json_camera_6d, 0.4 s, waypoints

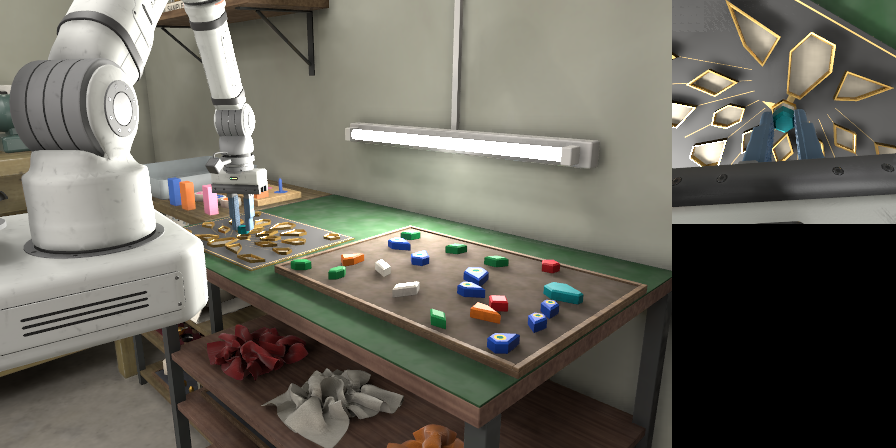R -203 1 1203, 3 96 27, -96 -5 29, 21. Base. Camera 355, -3 -96 -27
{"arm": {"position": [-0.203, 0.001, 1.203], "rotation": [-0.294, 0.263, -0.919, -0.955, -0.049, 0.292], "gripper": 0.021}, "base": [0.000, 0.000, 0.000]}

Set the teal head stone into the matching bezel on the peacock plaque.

{"arm": {"position": [-0.203, 0.012, 1.207], "rotation": [-0.294, 0.272, -0.916, -0.955, -0.054, 0.291], "gripper": 0.011}, "base": [0.000, 0.000, 0.000]}
